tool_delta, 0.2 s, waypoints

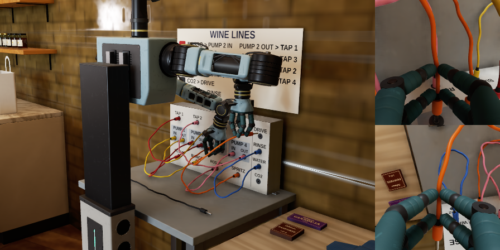R 205 372 1597, 0 100 0, -54 0 84, 0, tips 19 -6 132, 19 10 132, -19 10 131, -19 -9 131. L 106 514 1835, -24 93 27, -65 -36 67, 0, tips 19 8 132, 19 -9 132, -19 -9 131, -19 10 131. Base. Camera 663, 0 21 98, 100 -1 0

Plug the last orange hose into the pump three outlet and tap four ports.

R500500500500500500499t500508497i500489496m500492497r500508497 L498500500500500500499t500492496i500510496m500507497r500493497 B500500500
